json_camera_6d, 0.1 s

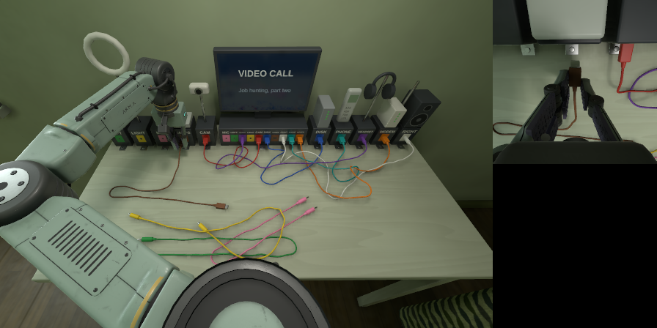R -224 -74 715, 0 61 80, 100 1 -1, 16. Base. Head 0 50. Camera 572, 0 -65 -76
{"arm": {"position": [-0.224, -0.074, 0.715], "rotation": [0.008, -0.796, 0.605, 1.000, 0.005, -0.007], "gripper": 0.016}, "base": [0.000, 0.000, 0.000], "head": [0.002, 0.867]}

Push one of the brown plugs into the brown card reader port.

{"arm": {"position": [-0.229, -0.072, 0.736], "rotation": [0.000, -0.801, 0.598, 1.000, 0.004, 0.006], "gripper": 0.011}, "base": [0.000, 0.000, 0.000], "head": [0.002, 0.867]}
